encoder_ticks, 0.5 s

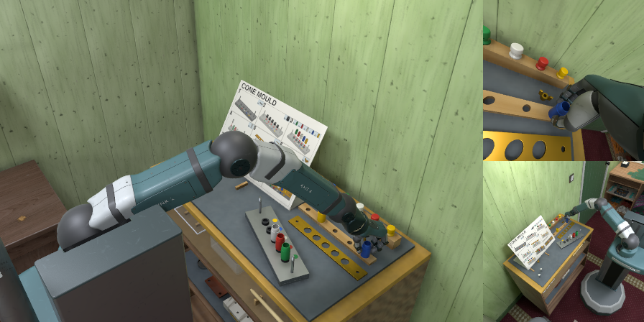R joints 109 63 73 7 7, -157 -674 911, 7 -3 -100, -42 -91 0, 23, tips 15 27 124, 24 65 126, 6 65 125. Torso joints 740. Base. Camera -685 149 1918, 64 -47 -60, -60 -80 -1
3292,2761,2881,2127,2125,23,15,27,124,24,65,126,6,65,125,740,0,0,2048

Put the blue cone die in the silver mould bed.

3292,2742,2899,2128,2126,5,16,40,120,23,56,123,6,57,123,741,0,0,2048
